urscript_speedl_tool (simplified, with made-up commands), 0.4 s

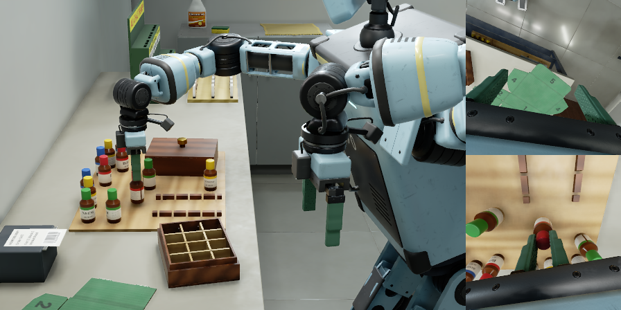R -243 667 1564, 0 100 0, 21 0 -98, 21. L 136 477 938, 0 100 0, 18 0 -98, 110. Base. Camera 761, 0 37 93, 100 0 0

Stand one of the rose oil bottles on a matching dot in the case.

right: speedl(in_tool([0.015, 0.055, -0.166, 0.00, 0.00, 0.00]), a=5)
right: rq_move(254)
left: speedl(in_tool([0.000, 0.000, 0.000, 0.00, 0.00, 0.00]), a=5)
left: rq_move(0)
set_base([0.000, 0.000, 0.000])
